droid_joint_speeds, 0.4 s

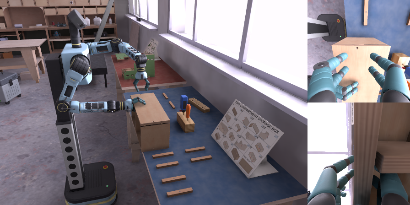R joints -35 -2 0 121 41 2 135, 458 -241 1048, 100 -4 -4, -4 -4 -100, 14, tips 19 -14 130, 19 15 131, -19 14 130, -19 -16 131. L joints 99 -6 -106 65 -73 77 67, 475 -96 1108, -1 -4 -100, 100 -1 -1, 50, tips 19 33 131, 19 -33 131, -19 -33 131, -19 33 131. Torso joints 859. Base. Camera 190 -1625 1735, 22 88 -43, 97 -24 -1

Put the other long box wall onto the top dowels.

[-0.74, 0.36, -0.19, 0.29, -0.04, 0.65, 0.13, 0.69, 0.000, -0.027, 0.003, 0.000, 0.023, 0.001, 0.000, 0.026, 0.003, 0.000, -0.024, 0.001, 0.00, -0.02, -0.01, 0.00, -0.01, 0.00, 0.02, 0.55, 0.000, 0.000, 0.000, 0.000, 0.000, 0.000, 0.000, 0.000, 0.000, 0.000, 0.000, 0.000, 0.000, 0.000, 0.000, 0.000]
